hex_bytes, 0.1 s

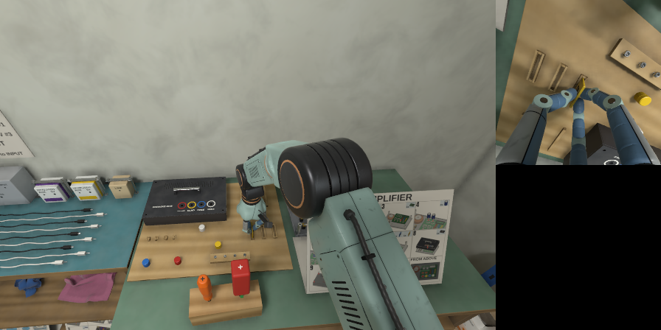R 12 717 493, 1 100 -1, -100 1 -7, 6, tips 0 -11 148, 10 6 148, -9 6 148. Base. Camera 762, 0 66 75, 100 0 0

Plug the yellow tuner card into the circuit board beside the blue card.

800800800800800800FFF8008527ED7B57D77E08157F07E2800800800
